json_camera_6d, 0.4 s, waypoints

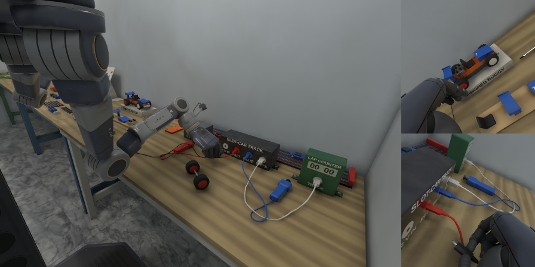R 51 94 742, 20 83 52, 73 22 -64, 0, tips 22 35 105, 19 56 108, 6 45 62, -10 44 55, -22 42 51. L -610 -271 1086, -4 91 40, -62 29 -72, 96, tips 15 12 123, 21 -106 124, 4 -106 125, -13 -107 122, -28 -104 102. Base. Camera 414, 4 -91 -41
{"right": {"position": [0.051, 0.094, 0.742], "rotation": [0.647, -0.510, 0.566, 0.734, 0.219, -0.642], "gripper": 0.000, "thumb": [0.022, 0.035, 0.105], "index": [0.019, 0.056, 0.108], "middle": [0.006, 0.045, 0.062], "ring": [-0.010, 0.044, 0.055], "little": [-0.022, 0.042, 0.051]}, "left": {"position": [-0.610, -0.271, 1.086], "rotation": [0.780, 0.280, -0.559, -0.624, 0.294, -0.724], "gripper": 0.096, "thumb": [0.015, 0.012, 0.123], "index": [0.021, -0.106, 0.124], "middle": [0.004, -0.106, 0.125], "ring": [-0.013, -0.107, 0.122], "little": [-0.028, -0.104, 0.102]}, "base": [0.000, 0.000, 0.000]}

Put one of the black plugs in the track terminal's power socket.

{"right": {"position": [0.062, 0.088, 0.755], "rotation": [0.570, -0.524, 0.633, 0.797, 0.163, -0.582], "gripper": 0.000, "thumb": [0.021, 0.046, 0.100], "index": [0.021, 0.045, 0.102], "middle": [0.006, 0.045, 0.062], "ring": [-0.010, 0.044, 0.055], "little": [-0.021, 0.041, 0.051]}, "left": {"position": [-0.610, -0.271, 1.087], "rotation": [0.780, 0.281, -0.559, -0.624, 0.295, -0.724], "gripper": 0.096, "thumb": [0.015, 0.012, 0.123], "index": [0.021, -0.106, 0.124], "middle": [0.004, -0.106, 0.125], "ring": [-0.013, -0.107, 0.122], "little": [-0.028, -0.104, 0.102]}, "base": [0.000, 0.000, 0.000]}
